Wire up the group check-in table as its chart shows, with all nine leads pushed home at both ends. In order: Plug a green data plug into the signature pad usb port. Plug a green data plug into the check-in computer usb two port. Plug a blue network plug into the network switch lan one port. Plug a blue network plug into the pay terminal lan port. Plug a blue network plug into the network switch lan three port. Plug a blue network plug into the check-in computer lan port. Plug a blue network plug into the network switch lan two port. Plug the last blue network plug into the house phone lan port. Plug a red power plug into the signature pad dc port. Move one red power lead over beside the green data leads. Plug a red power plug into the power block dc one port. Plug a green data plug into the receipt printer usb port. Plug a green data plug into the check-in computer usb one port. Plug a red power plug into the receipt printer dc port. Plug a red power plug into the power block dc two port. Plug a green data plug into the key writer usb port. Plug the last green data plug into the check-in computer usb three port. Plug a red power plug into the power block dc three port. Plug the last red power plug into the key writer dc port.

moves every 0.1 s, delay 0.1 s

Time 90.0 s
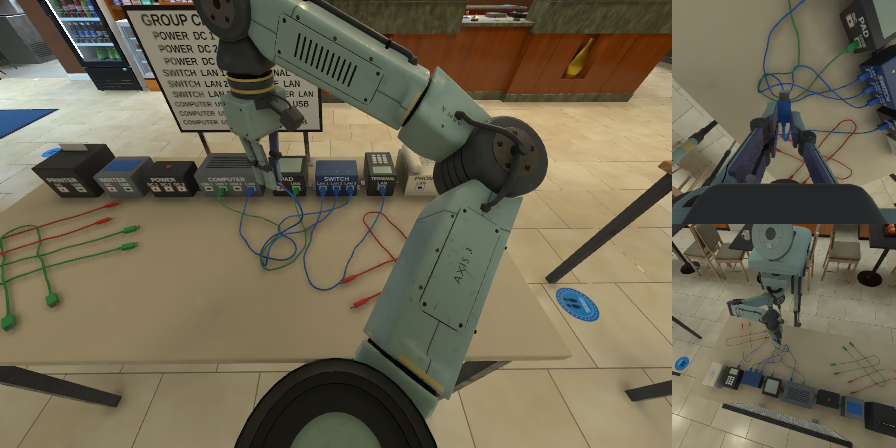C546 R475566346497600502562500578015e550540308 E500546

R566500515500518499500e536503469
R566501516500518499500e531507472
R564501516500518499500e525503472
R565503515500519499500e523494466
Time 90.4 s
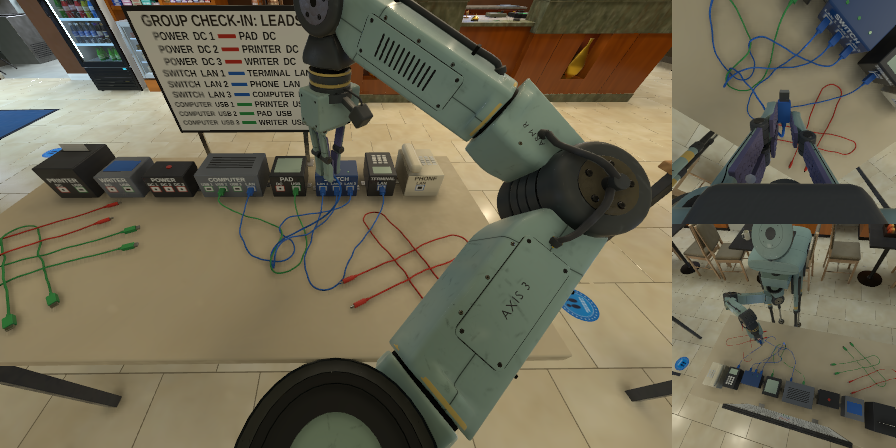C546 R500566352498600502579500561015e562542298 E500546

R563508514500518500500e519495469
R560519514500517500500e519507475
R557531514500516499500e518517482
R554538514501515499500e517521485
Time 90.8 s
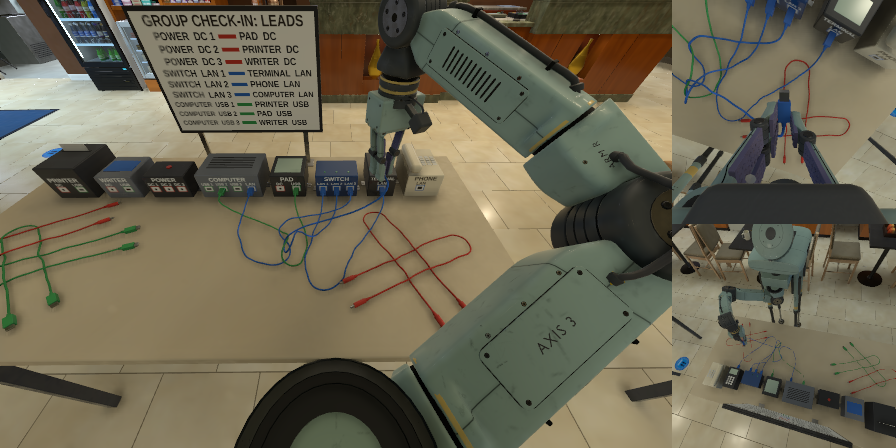C546 R528572358498600502593501537015e571543285 E500546

R551541512501514499500e516523486
R549542512500513499500e513522489
R549544513500514500500e511522491
R546544518501513500500e507522498
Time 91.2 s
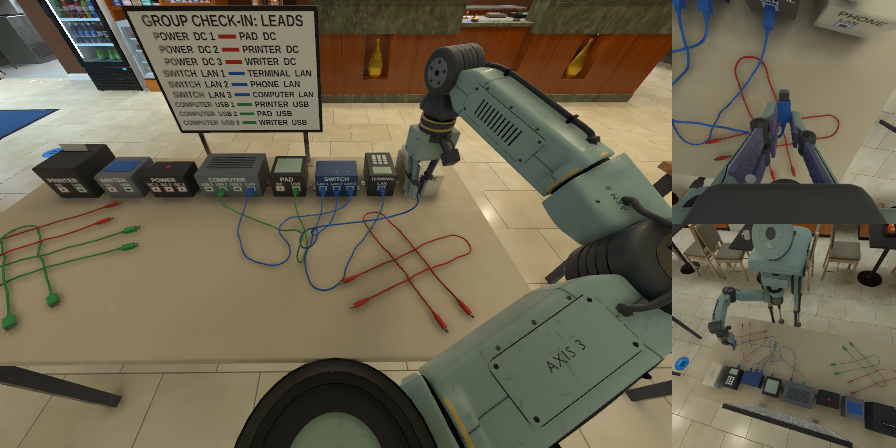C546 R550590363499600502599500516015e578552280 E500546

R539541525501511499500e501521509
R524535535501507499500e493517523
R510528541501503499500e486513532
R502517537e484507531
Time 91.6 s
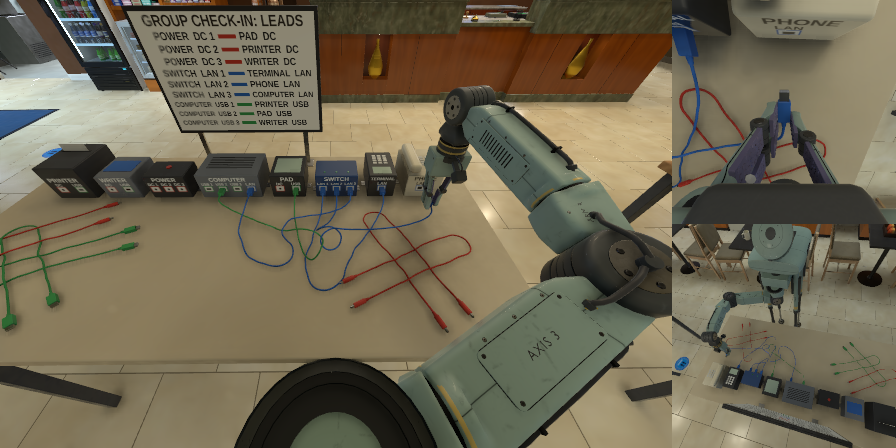C546 R565608377499600502600501502015e576562288 E500546

R498508528
R498501516
hold
hold
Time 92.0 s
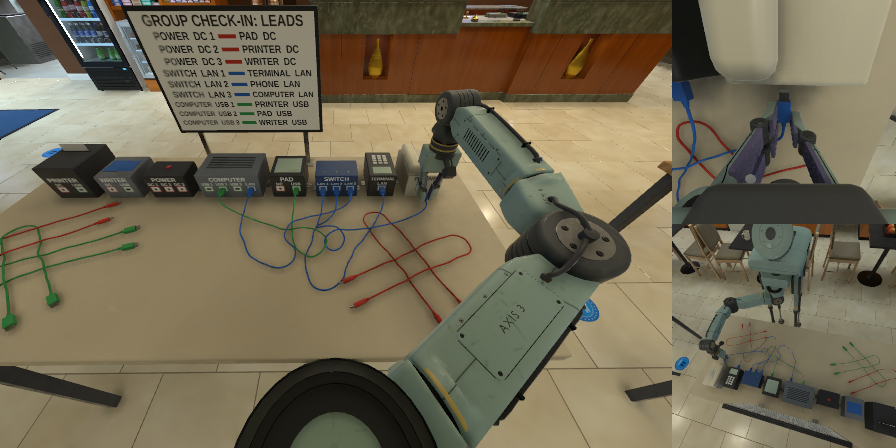C546 R566611385500600503600500502015e572564294 E500546

hold
R499500500
hold
R499500502
R499500504500501500500
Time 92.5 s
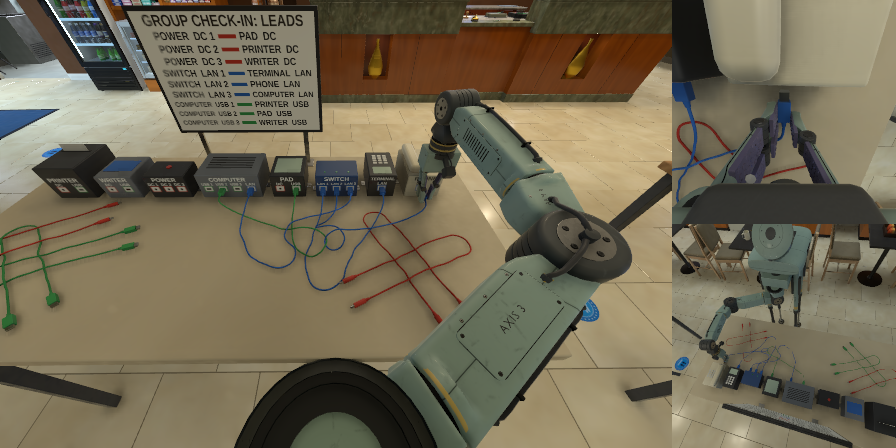C546 R565610385500600503600500502015e572564294 E500546

R499501505
R500501505
R500500505
R500499505
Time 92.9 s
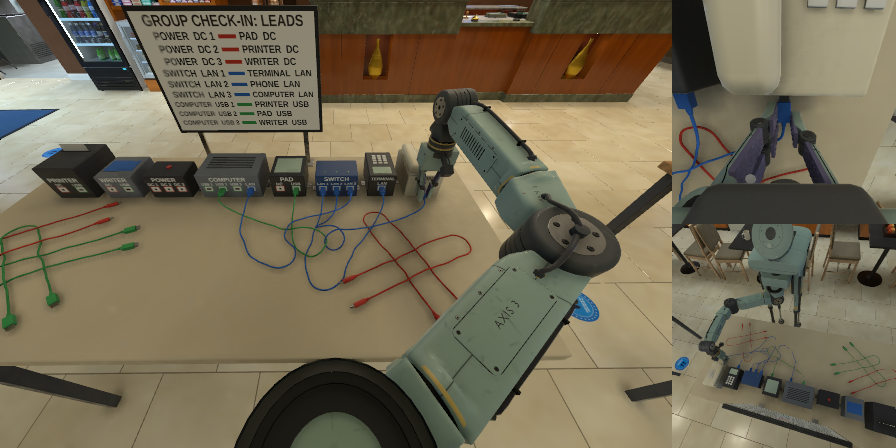C546 R565611387500600503600500501015e571564296 E500546

R500500506
R500500506
R500500506
R500500506
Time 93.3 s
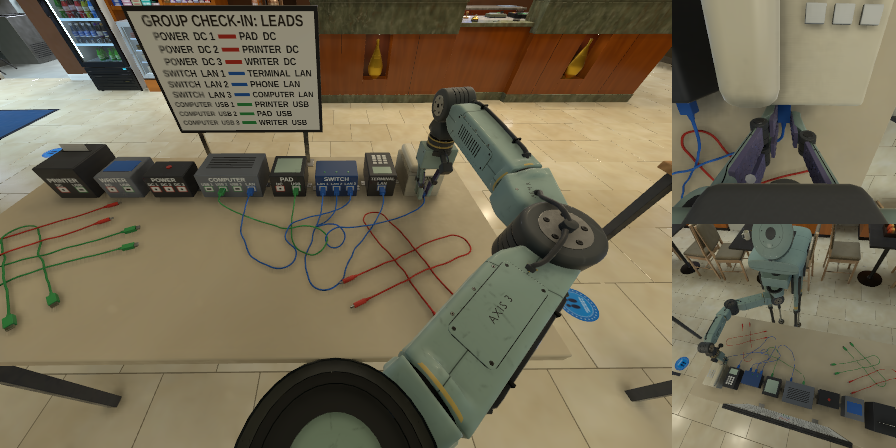C546 R565611389500600502600500501015e569564298 E500546

R500500506
R499500508
R499500509
R500500509
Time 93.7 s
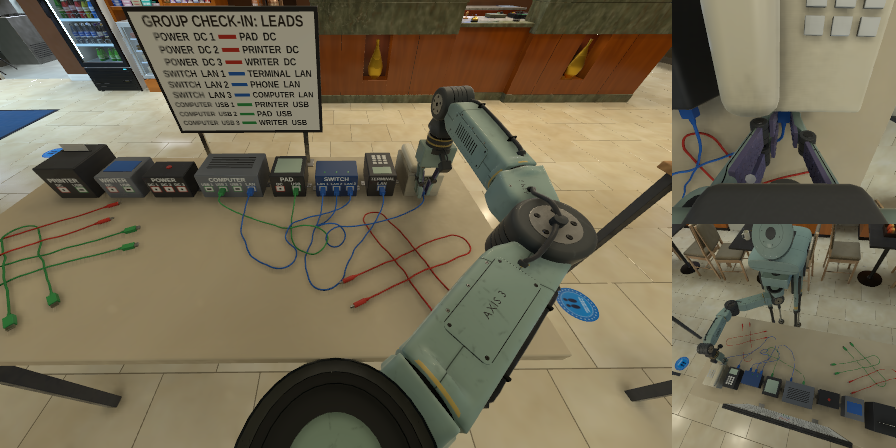C546 R565611391500600502600500501015e567564301 E500546

R500500507
hold
hold
R499500504
R499500502
